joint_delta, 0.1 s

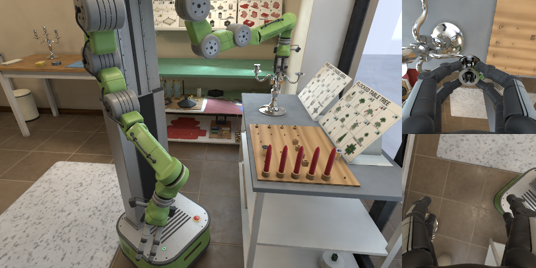R joints 8 -25 50 49 127 100 7, 341 -328 711, -20 -34 -92, -75 66 -8, 126, tips 18 -74 147, 18 74 147, -18 74 147, -18 -74 147. L joints 69 21 68 15 44 -130 104, 267 703 1015, -3 2 -100, 60 -80 -4, 24, tips 18 20 147, 18 -20 147, -18 -20 147, -18 20 147. Torso joints 767. Base. Camera 810 -601 1379, -57 66 -49, 76 65 -1

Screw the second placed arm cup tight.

R500499501501500501499500t500500500i500500500m500500500r500500500 L499495507497493507768491t500495500i500505500m500505500r500495500 B500500500
